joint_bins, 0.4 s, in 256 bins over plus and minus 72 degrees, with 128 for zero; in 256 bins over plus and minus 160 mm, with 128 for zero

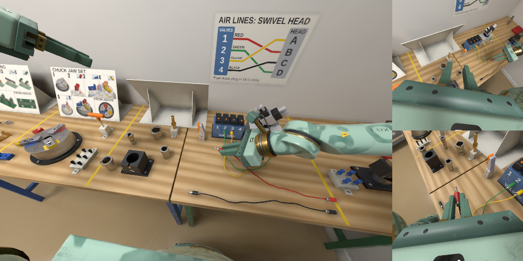R joints 107 47 -118 128 -121 27 18, 404 -49 1069, 25 70 -67, 94 -35 -1, 12. L joints 128 84 -87 115 -91 86 -29, 427 326 1332, 58 -49 -65, -65 -76 -1, 26. Torso joints 395. Base. Camera 127 11 1434, 70 10 -71, 14 -99 0

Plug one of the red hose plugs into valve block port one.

136 113 145 119 115 158 160 0 128 128 128 128 128 128 128 59 129 128 128 128
